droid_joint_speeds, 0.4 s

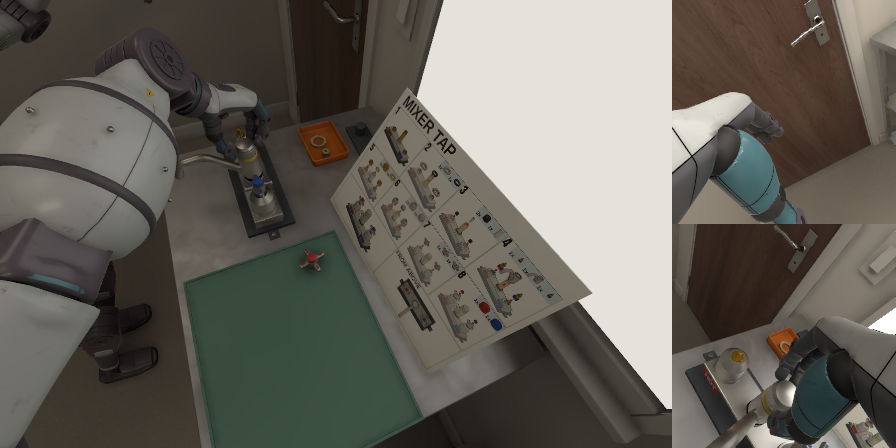R joints 148 50 -100 116 80 -63 45, 723 -99 145, 0 -2 -100, 90 44 0, 41, tips 21 27 153, 34 88 154, 9 88 154. L joints 90 67 -19 108 69 -96 24, 705 475 204, 0 0 -100, -100 0 0, 119, tips 22 14 152, 30 -130 154, 6 -130 154. Torso joints 279. Base. Camera 691 -611 618, 23 47 -85, 91 -41 2

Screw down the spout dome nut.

[-0.27, 0.02, 0.26, -0.35, 0.99, 0.12, -2.02, 0.66, 0.000, 0.000, 0.000, 0.000, 0.000, 0.000, 0.000, 0.000, 0.000, 0.00, 0.00, 0.00, 0.00, 0.00, 0.00, 0.00, 0.00, 0.000, 0.000, 0.000, 0.000, 0.000, 0.000, 0.000, 0.000, 0.000, 0.001, 0.000, 0.000, 0.000]
